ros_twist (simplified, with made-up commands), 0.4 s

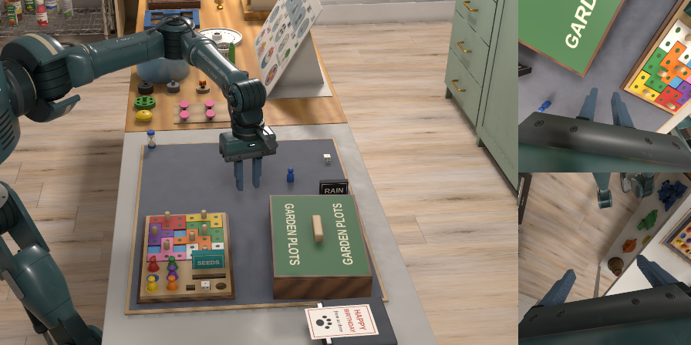R 369 -194 283, 0 0 -100, 0 100 0, 110. L 419 439 93, 0 0 -100, -52 -86 0, 26. Base. Camera 1337 -639 993, -54 66 -53, 77 64 0

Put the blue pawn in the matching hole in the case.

right_twist: {linear: {x: 0.000, y: 0.000, z: 0.000}, angular: {x: 0.00, y: 0.00, z: 0.00}}
right_gripper: {position: 0.110}
left_twist: {linear: {x: -0.024, y: 0.239, z: -0.001}, angular: {x: 0.00, y: 0.00, z: 0.00}}
left_gripper: {position: 0.026}
cmd_vel: {linear: {x: 0.000, y: 0.000}, angular: {z: 0.000}}
